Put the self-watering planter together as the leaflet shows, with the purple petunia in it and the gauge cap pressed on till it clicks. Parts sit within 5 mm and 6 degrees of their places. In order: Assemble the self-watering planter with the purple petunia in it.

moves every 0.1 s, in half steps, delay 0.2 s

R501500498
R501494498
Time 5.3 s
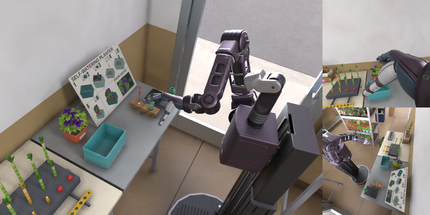C544 R512661414429563469442472576081t513490603i518589604m503590605r489590602l476588586e582615465

R501480498e500482500
R501464498e500464500
R501450498e500454500
R499446498e503454503
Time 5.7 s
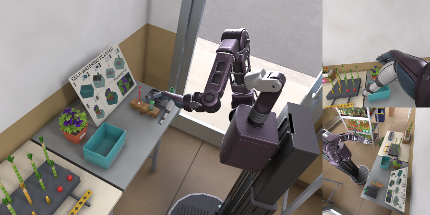C544 R512660414429563469442472576081t513490603i518589604m503590605r489590602l476588586e583614465

R499452498e502456501
R501460498e499458498
R501472498e495458496
hold
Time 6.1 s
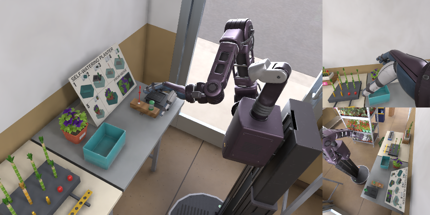C544 R512649414429563469442472576081t513490603i518589604m503590605r489590602l476588586e583604466

hold
hold
hold
hold
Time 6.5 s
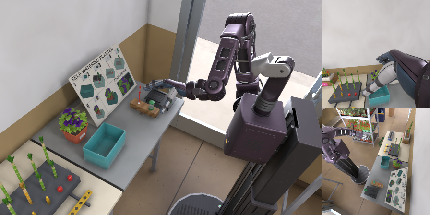C544 R512646414429563469442472576081t513490603i518589604m503590605r489590602l476588586e582599465

hold
B500505500
B499517500
B498532500
B497545500
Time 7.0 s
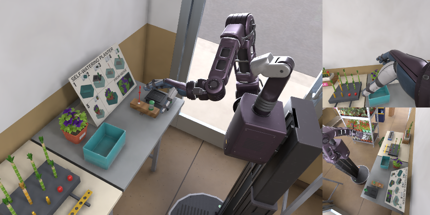C544 R512646414429563469442472576081t513490603i518589604m503590605r489590602l476588586e582599464

B496555500
B495560500
B495561500
B496556499
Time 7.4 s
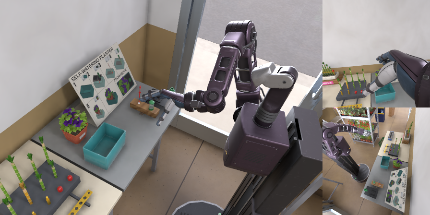C544 R509646396429563469442472576081t513490603i518589604m503590605r489590602l476588586e579599447

B497549499
B498536500
B499522500
hold
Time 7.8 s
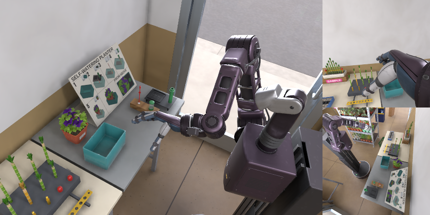C544 R505646372429563470442471576081t513490603i518589604m503590605r489590602l476588586e575599424

hold
hold
hold
hold
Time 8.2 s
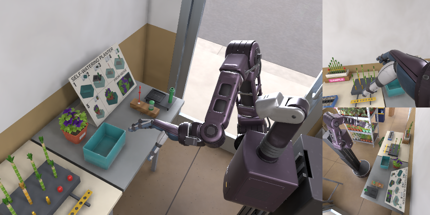C544 R503646367429563469442472576081t513490603i518589604m503590605r489590602l476588586e574599419

hold
R501502496499500498500
R501512498492500493500
R502524492480500483500
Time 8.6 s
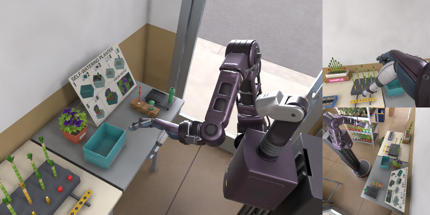C544 R503646367429563469442472576081t513490603i518589604m503590605r489590602l476588586e574599419

R505540485469500472500e477514520
R509550476455502461500e471520527
R516558467444504452500e462528535
R525558459432506442500e453536544
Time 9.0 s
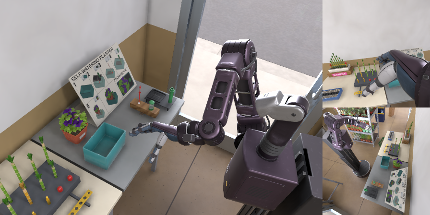C544 R504650366436566461440488579081t513490603i518589604m503590605r489590602l476588586e571601421

R532552449420510434500e447546551
R539538441408516424500e445556557
R540516437400522416500e444568560
R534488437391528404500e444580567
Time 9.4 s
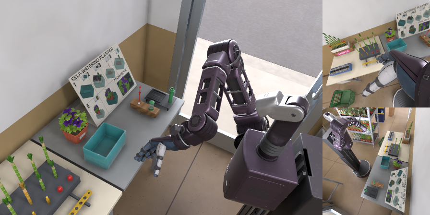C544 R509661358455563437447538576081t513490603i518589604m503590605r489590602l476588586e562608429

R516458448386534399500e448592568
R491432466382542391500e454604568
R460416494382550385500e463612568
R422412531383556377500e472620567
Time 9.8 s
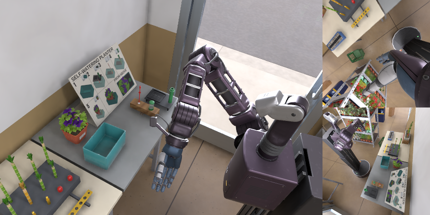C544 R516659344469520407511598517081t513490603i518589604m503590605r490590602l476588586e551623441

R387426570382558371500e483624564
R358456610384562367500
R342498642387564368500
R343546668394564368500
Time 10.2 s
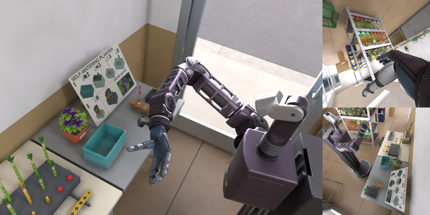C544 R505643347440488421564552443081t513490603i518589604m503590605r489590602l476588586e546645454

R357596684398562369500
R383638688402560374500e542610542
R415672683407560378500e548606535
R452690667416556385500e551592530
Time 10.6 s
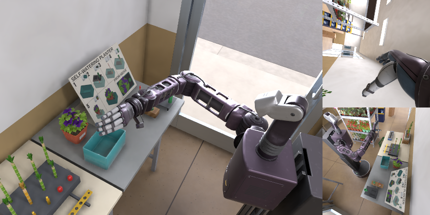C544 R473646378410515459526443422081t513490603i518589604m503590605r490590602l476588586e549668465

R487694647424550393500e555576527
R517684622433546404500e554564522
R537668599441542413500e553554518
R550646578448536424500e548544514
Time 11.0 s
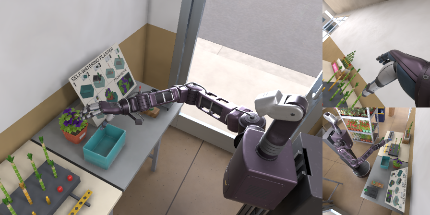C544 R458683415430563466440423478081t513490603i518589604m503590605r489590602l476588586e559687471

R554620558456530437500e542532513
R549594544468524448500e534522510
R543570530474518461500e527516508
R530544517483512474500e519510506
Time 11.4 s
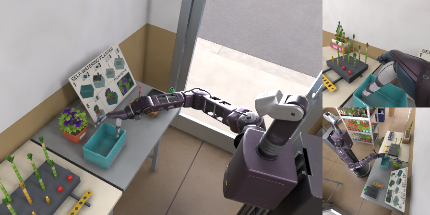C544 R467716434462578450408470524081t513490603i518589604m503590605r489590602l476588586e569696474

R519524508492508485500
hold
hold
hold
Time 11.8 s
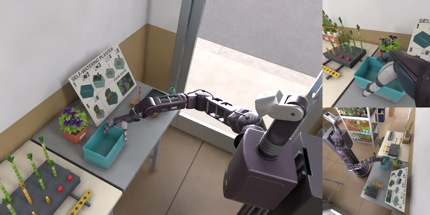C544 R475730440475576440408500538081t513490603i518589604m503590605r489590602l476588586e573699475

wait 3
R501498496
hold
hold
R503498497t500502501i500498501m500498500r500498500l500498501
R503498497498500501500t500512501i500488501m500488500r500488500l500491505
Rt500511501
R501498498500500500500t500513500i500488500m500488500r500489500
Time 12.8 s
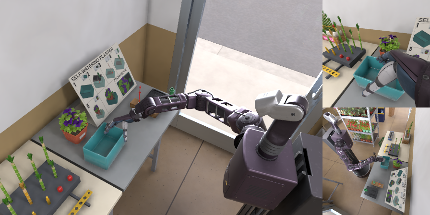C544 R476730440475577441408500539081t513490603i518589604m503589605r490590602l476588586e573699476

R501498498t500511500i500490500m500488500r500488500l501491502
Rt500512500i500489500m500488500r500488500l501490502
Rt500507500i500496500m500498500r500493500l500492501
Rt501522497i500489499m500495499r500495500l500494500
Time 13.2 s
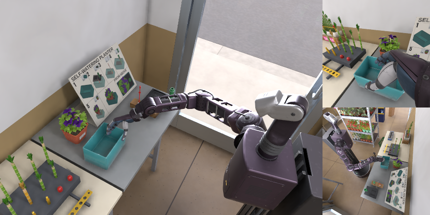C544 R476730440475576440408500539057t513505604i518574605m503575605r490575602l477578591e573699476

Rt500506500i500496500r500498500l500497500
Rt502523494i500486497m500490498
Rt499492501i500503500m500498500
R500508494
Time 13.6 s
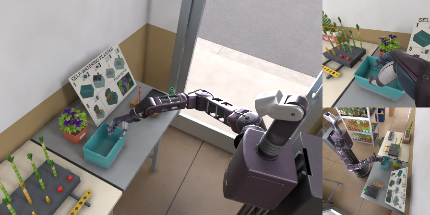C544 R476730440475576440408500539031t513522604i518563605m503567605r490567602l477568592e573699476

R498526487m500503501
R496544480t500493501
R494556473
R493556475t501504499i500499500r500497500l500497500
